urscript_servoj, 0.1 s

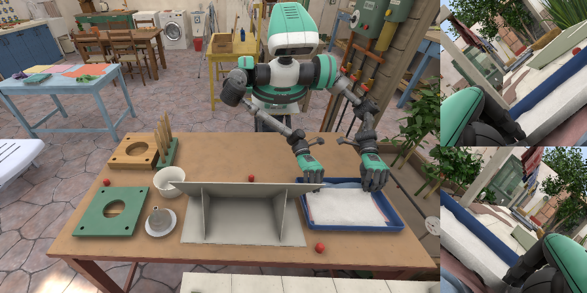R joints 113 14 -121 90 -164 53 -71, 673 54 47, 53 10 -84, 82 19 54, 0, tips 15 36 125, 20 49 125, 4 50 127, -13 47 122, -28 49 109. L joints 44 52 -35 104 21 -38 40, 672 241 49, 54 -8 -84, -83 14 -54, 0, tips 17 -34 124, 21 -47 125, 4 -46 125, -12 -47 122, -28 -49 110. Torso joints 164. Base. Camera 1206 -271 696, -77 -6 -63, -5 100 -3
servoj([1.9655, 0.2461, -2.1064, 1.5704, -2.8645, 0.9332, -1.2322]) # right
rq_move(255) # right
set_thumb([0.015, 0.036, 0.125]) # right
set_index([0.020, 0.049, 0.125]) # right
set_middle([0.004, 0.050, 0.127]) # right
set_ring([-0.013, 0.047, 0.122]) # right
set_little([-0.028, 0.049, 0.109]) # right
servoj([0.7642, 0.9054, -0.6039, 1.8177, 0.3658, -0.6551, 0.6917]) # left
rq_move(255) # left
set_thumb([0.017, -0.034, 0.124]) # left
set_index([0.021, -0.047, 0.125]) # left
set_middle([0.004, -0.046, 0.125]) # left
set_ring([-0.012, -0.047, 0.122]) # left
set_little([-0.028, -0.049, 0.110]) # left
set_torso([0.164])
set_base([0.000, 0.000, 0.0000])

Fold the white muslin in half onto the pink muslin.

servoj([1.9693, 0.2448, -2.1143, 1.5803, -2.8681, 0.9403, -1.2206]) # right
set_thumb([0.016, 0.056, 0.118]) # right
set_index([0.020, 0.040, 0.122]) # right
set_middle([0.005, 0.044, 0.123]) # right
set_ring([-0.013, 0.048, 0.122]) # right
servoj([0.7496, 0.9094, -0.5987, 1.8262, 0.3556, -0.6518, 0.7000]) # left
set_thumb([0.017, -0.050, 0.119]) # left
set_index([0.020, -0.038, 0.121]) # left
set_middle([0.005, -0.041, 0.122]) # left
set_ring([-0.012, -0.048, 0.122]) # left
set_little([-0.028, -0.050, 0.110]) # left
set_base([0.000, 0.000, 0.0004])
